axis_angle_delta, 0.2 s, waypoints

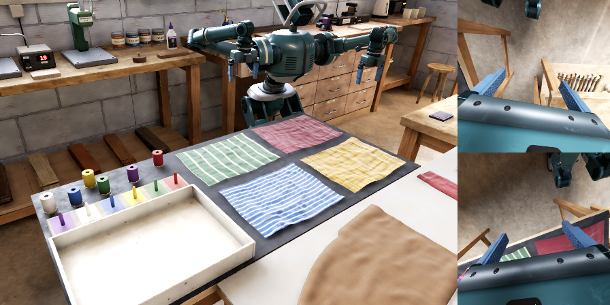R 250 -401 186, 0 0 -100, 0 100 0, 110. L 406 197 150, 0 0 -100, 0 100 0, 110. Base. Camera 1560 -1095 651, -78 38 -50, 42 91 2

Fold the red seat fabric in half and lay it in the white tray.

right position: 0.1 0.0 0.0
left position: 0.1 0.0 0.0
base: 0.0 -0.8 0.3
